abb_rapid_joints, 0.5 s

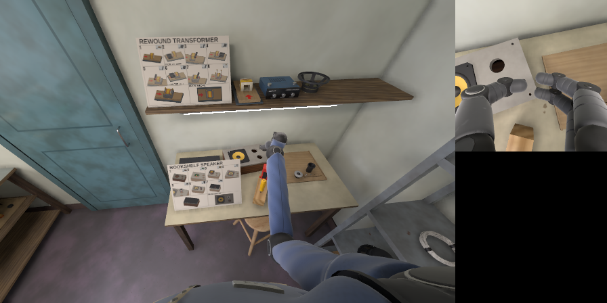R joints 19 0 9 93 20 -80 76, 905 -382 949, 51 -10 -85, -26 -97 -4, 13, tips 0 -18 158, 15 17 160, -15 17 160. Torso joints 934. Base. Head -5 45. Camera 137 -12 1752, 70 -7 -71, -10 -100 0
MoveAbsJ [19.0,0.4,8.8,93.4,19.6,-80.1,76.0], vmax, fine, tool0;
g_MoveTo 12.8;
Set_thumb [0.0,-18.4,158.2];
Set_index [15.2,16.8,160.1];
Set_middle [-15.2,16.9,160.0];
Set_torso [933.9];
Set_base [0.0,0.0,0.0];
Set_head [-5.5,45.2];

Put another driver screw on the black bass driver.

MoveAbsJ [15.4,3.1,13.1,97.4,28.5,-83.3,85.0], vmax, fine, tool0;
g_MoveTo 12.2;
Set_thumb [0.0,-19.2,158.4];
Set_index [15.2,16.9,160.0];
Set_middle [-15.2,17.0,159.9];
